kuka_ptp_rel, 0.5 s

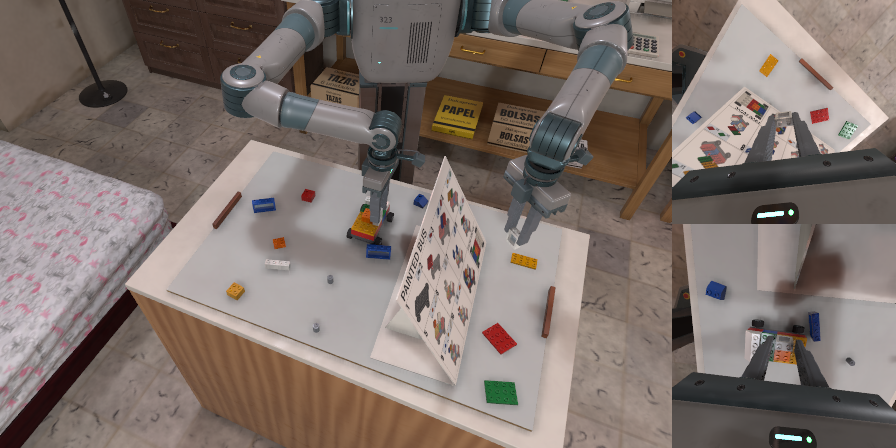R joints 92 27 -96 103 -90 84 9, 586 -88 965, 0 0 -100, 92 -40 0, 41. L joints 111 21 -119 64 -63 79 150, 757 199 1076, 1 0 -100, 91 42 1, 31. Torso joints 737. Base. Camera 1431 -173 1876, -66 -2 -75, -1 100 -2

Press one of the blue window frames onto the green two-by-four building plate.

R: PTP_REL {A1 2.63, A2 6.38, A3 1.53, A4 5.15, A5 2.61, A6 2.31, A7 2.22}
R: GRIP(80.7)
L: PTP_REL {A1 6.51, A2 8.34, A3 0.34, A4 26.76, A5 -2.80, A6 -4.05, A7 5.91}
L: GRIP(20.9)
